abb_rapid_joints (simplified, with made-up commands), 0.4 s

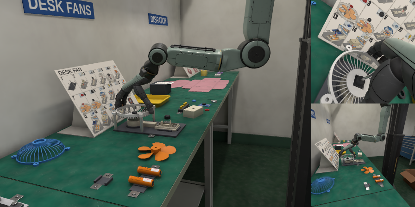R joints -16 -2 101 -17 -66 27, 555 99 876, 0 -1 -100, 99 -16 0, 115, tips 20 -30 139, 28 140 140, 6 139 142, -16 134 141. Torso joints 782. Base. Camera 88 969 1156, 38 -89 -25, -93 -37 -6
MoveAbsJ [-15.9,-2.3,101.4,-16.5,-65.5,27.1], v10, fine, tool0;
g_MoveTo 115.2;
Set_thumb [20.1,-29.6,139.0];
Set_index [27.6,139.7,140.3];
Set_middle [5.8,139.4,142.0];
Set_ring [-15.7,133.9,141.0];
Set_torso [782.0];
Set_base [0.0,0.0,0.0];

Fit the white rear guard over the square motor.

MoveAbsJ [-16.0,-2.3,100.8,-16.6,-65.0,27.2], v10, fine, tool0;
Set_thumb [17.2,-18.5,143.0];
Set_index [26.5,119.8,147.2];
Set_middle [6.5,126.4,144.9];
Set_ring [-14.8,129.5,142.2];
